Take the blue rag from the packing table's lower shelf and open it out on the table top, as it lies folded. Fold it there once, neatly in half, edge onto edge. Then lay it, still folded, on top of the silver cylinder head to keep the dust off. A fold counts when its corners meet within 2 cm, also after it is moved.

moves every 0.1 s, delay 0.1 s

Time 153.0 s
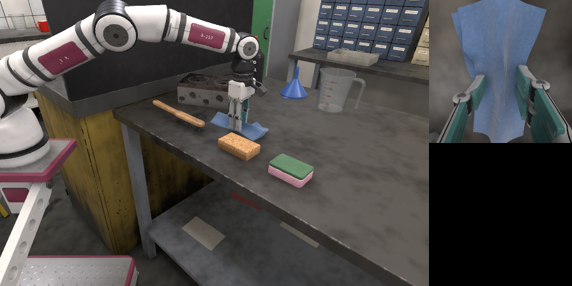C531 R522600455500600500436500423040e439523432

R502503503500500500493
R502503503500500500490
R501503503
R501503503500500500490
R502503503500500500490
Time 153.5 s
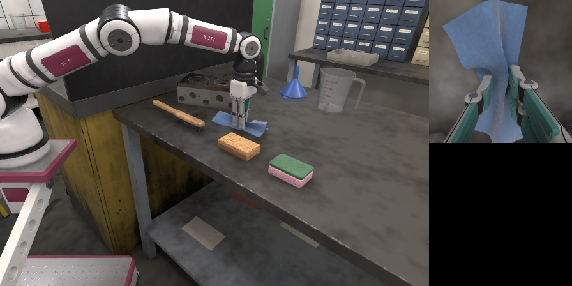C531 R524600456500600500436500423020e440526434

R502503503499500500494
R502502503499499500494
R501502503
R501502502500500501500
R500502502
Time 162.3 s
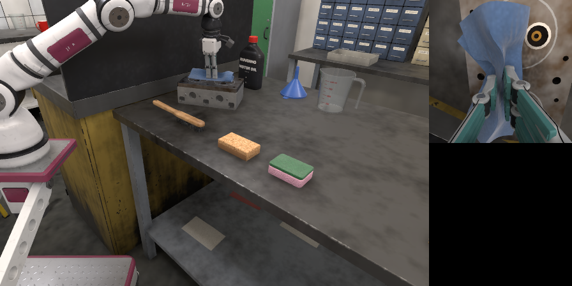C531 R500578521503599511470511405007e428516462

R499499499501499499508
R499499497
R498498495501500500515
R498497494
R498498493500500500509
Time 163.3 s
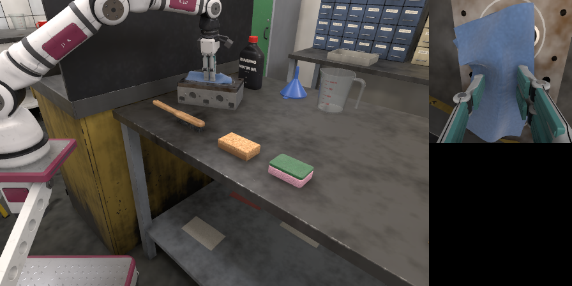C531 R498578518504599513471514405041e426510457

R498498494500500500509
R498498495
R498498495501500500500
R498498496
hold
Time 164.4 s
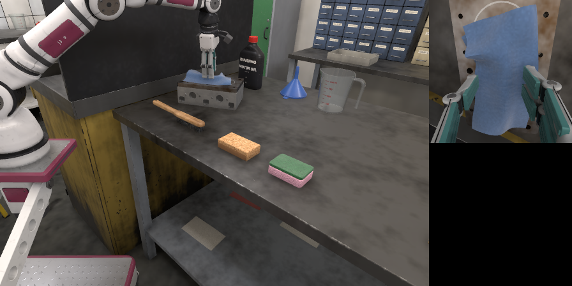C531 R498572515504599514469514406058e425508454

R500487501499518502500
R500491501499517501500
R501493500499517501500
R500493501500517502500
R501493500500518502500
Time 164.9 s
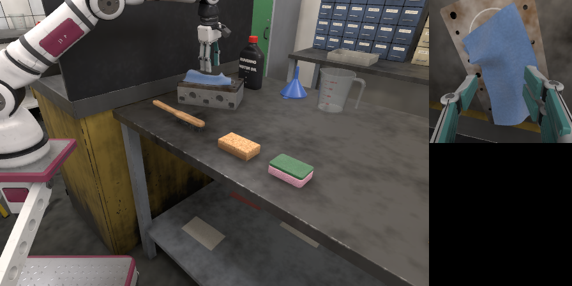C531 R498567516506599510440512421061e423508459

R500493501499518501503
R500494501499517501500
R501494500499517502504
R501495500499517502500
R500495501499518501500
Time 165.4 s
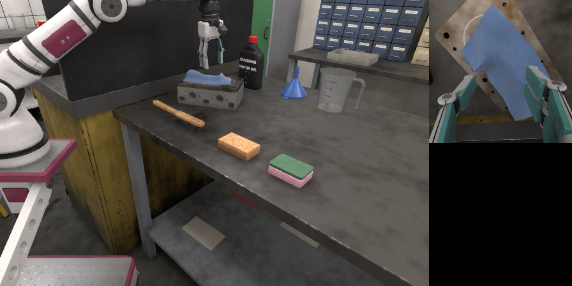C531 R499564517505600507417508445065e424510463

R500494501499518501500
R500495501499517502503
R500496500500517502500
R500495501500517501500
R501494500499518501500
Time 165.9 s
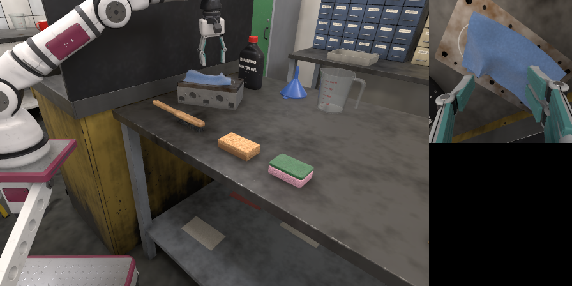C531 R500563518504600504403505476068e425515468

R501495501499518501500
R501495501501517500500
R500495501501517499503
R500494500501517499500
R500495501502517499504
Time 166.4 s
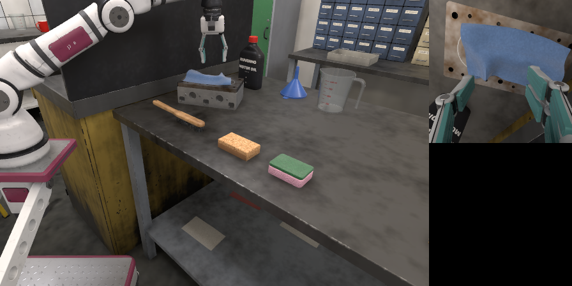C531 R500561519505600503401505510071e425519471

R501495500502514499500
R500495500501511500500
R499497499501506500500
R499498499
hold
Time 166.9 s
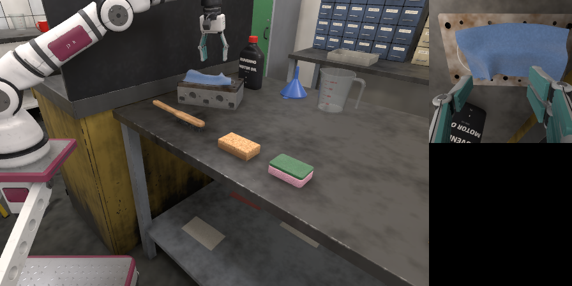C531 R501560519507600504405505530072e425518471

hold
R501503504502497501500
R503509509505494502500
R504516513507492502500
R505518515509491501500
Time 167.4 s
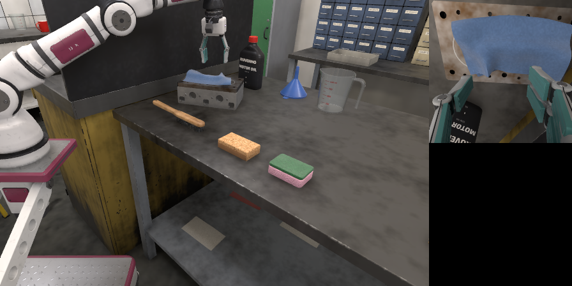C531 R502563522504599509403502524072e426521472

R505523513508491501500
R503525510506493502500
R501520505503496502500
R500512501501499501500
R499504499
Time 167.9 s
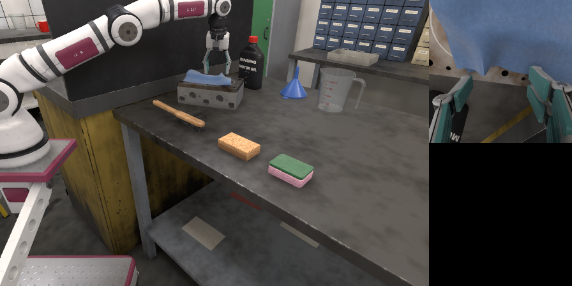C531 R504576528499598519401497512072e430528471

hold
R499497499500500500500
hold
hold
R499498499500500500503
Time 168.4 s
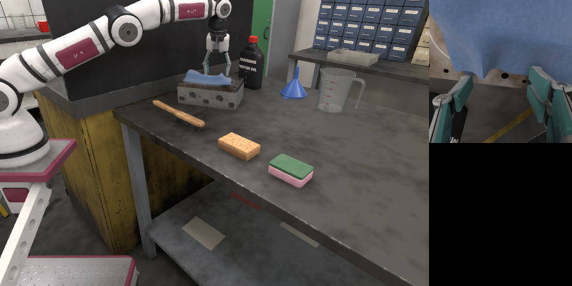C531 R504577528499598519401496512072e431528471

R499501499
R499505499500501501500
R499505499
R499505500
R499505500500500500497
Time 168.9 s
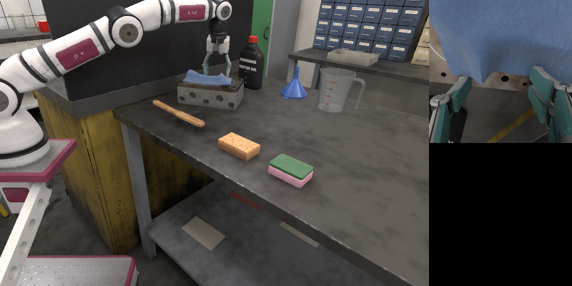C531 R504579528498598519401496513076e431529471

R499504500500500500507
R500503499500500500510
R500503499
R500501499500500500490
hold
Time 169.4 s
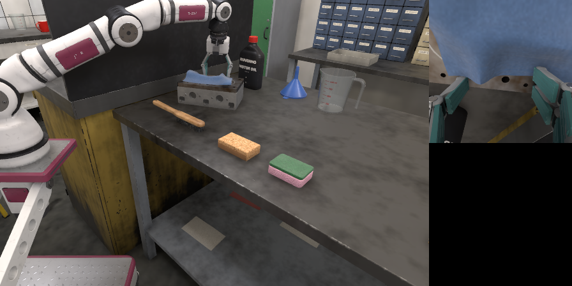C531 R504579528498598519401496513084e431528471

hold
hold
hold
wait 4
R500503499500500500506
R501503499500501500500
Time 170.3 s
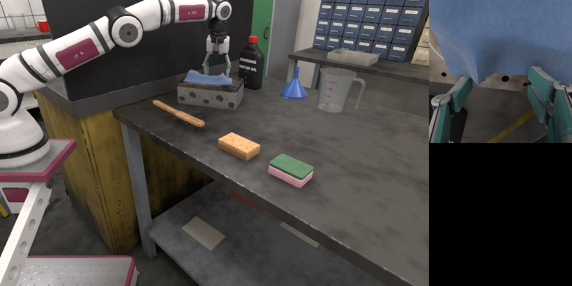C531 R504579528498598519401496513074e431529471

R502503498501502500507
R503503498501502500500
R503502498501502500506
R503502498
R503502498501501500505
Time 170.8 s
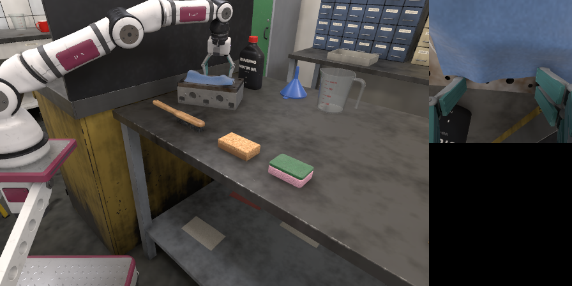C531 R506580528499598520401496516092e431529471

R503502498501502499500
R503501498500502499505
R503502498
R503502499501501500505
R503502499
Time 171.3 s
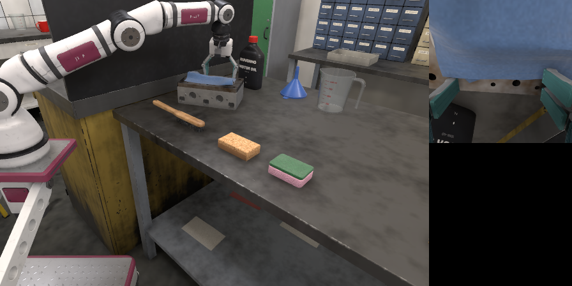C531 R507581527500598520402496518107e432531470

R503502499501501499506
R503503499
hold
R501500499500501499497
hold
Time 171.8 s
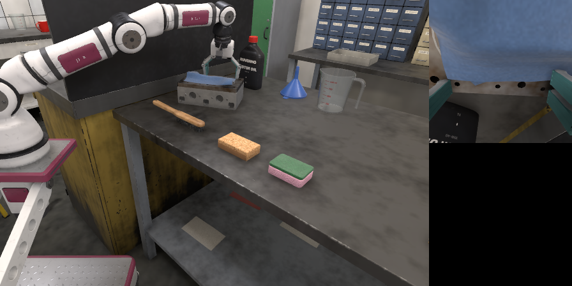C531 R509582527500598522402496519117e433533470

R500500499500500499508
R500501500500500499510
R501501500500500499490
R500499500500500500493
hold
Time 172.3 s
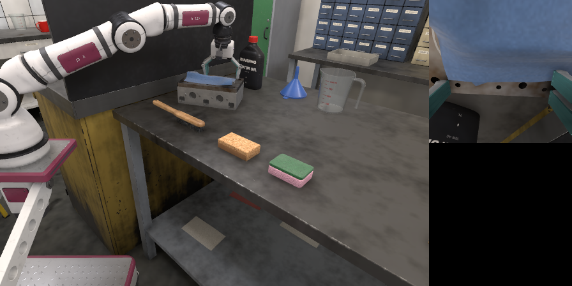C531 R509582527501598522402496520115e433532470

R498503500500500500505
R499501500
hold
hold
R499491500501499499500
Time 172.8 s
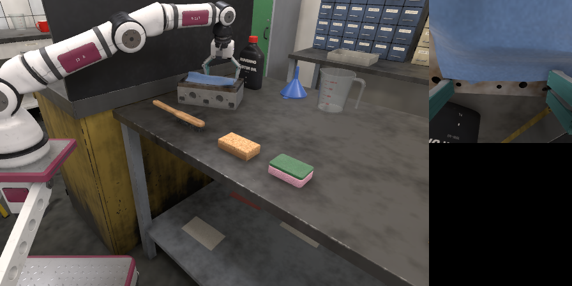C531 R509582527501598522402497520115e433532470

R499482499502498497493
R497474496502494496500
R494472492502489495491
R493478490502486493500
R492484489503484492497
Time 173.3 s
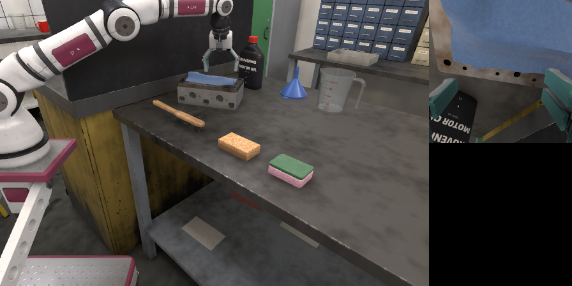C531 R508572525505597525400503508106e430523466

R492489490504484491500
R492490489504485491500
R491491490503485491500
R492492490503484491494
R492492490504484492500
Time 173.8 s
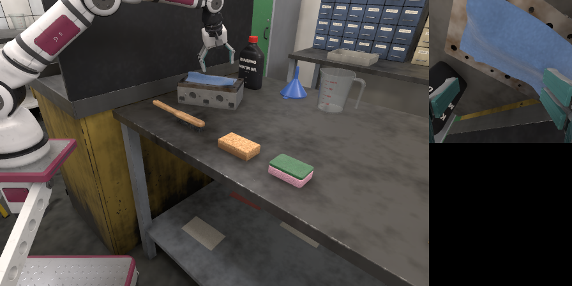C531 R504568520512594533404520479100e423505453

R493492489504484492500
R492493489504484491500
R492494489504485490495
R492495488504485491500
R492497488504485491497
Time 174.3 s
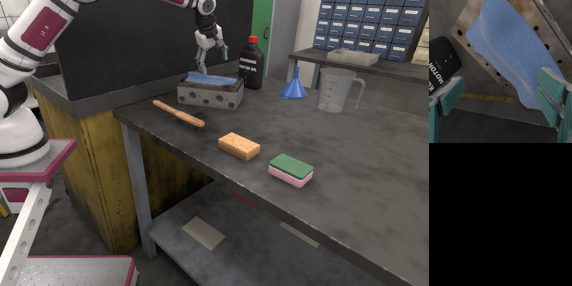C531 R500566514516588544419538454092e419497441

R493499488504486490500
R492501488505486489497
R492503487505486489500
R493506486505487489497
R493509485506487488500
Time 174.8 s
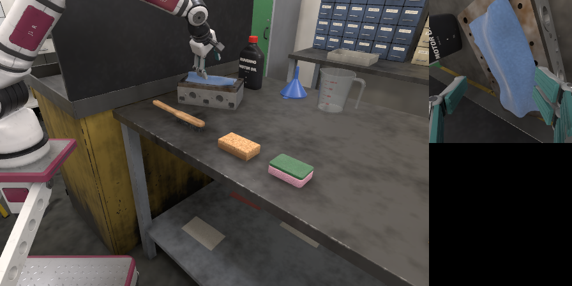C531 R496567508519581556443556439084e416493427

R493512484506487488497
R493514485506488488500
R494516486506489488500
R495519489507490489500
R496522492507491490500e516535460
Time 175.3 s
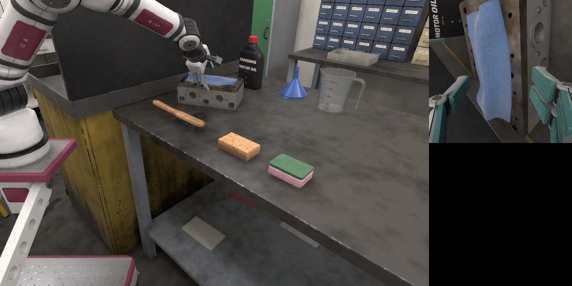C531 R493576500522569569472572437080e418499407

R498521497505495494500e515532471
R499516501503499498500e511522486
R499509502502500500497
hold
hold
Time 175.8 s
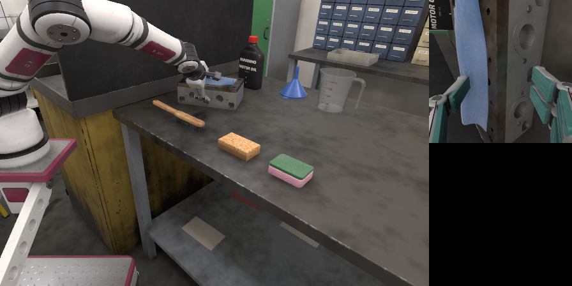C531 R493586500522562575482579441077e425512394

hold
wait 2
R499499500
R499500502499500499500
R500502502
R499503501
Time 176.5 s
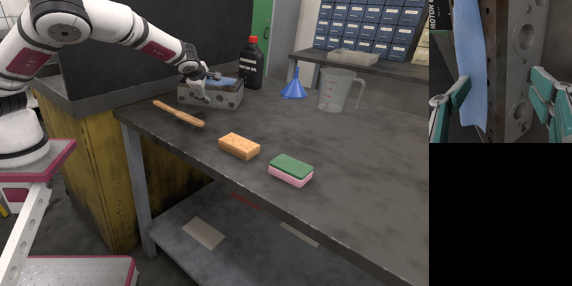C531 R493586500523562575482578440077e425512395

R499503499
R499503499e503506496
R500502499e503506496
R500502499
R499501500
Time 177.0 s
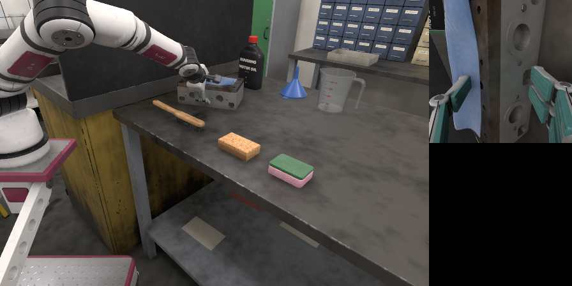C531 R493589500523562575482578440077e427514394

R499501499
R499502499
R499498499
hold
hold
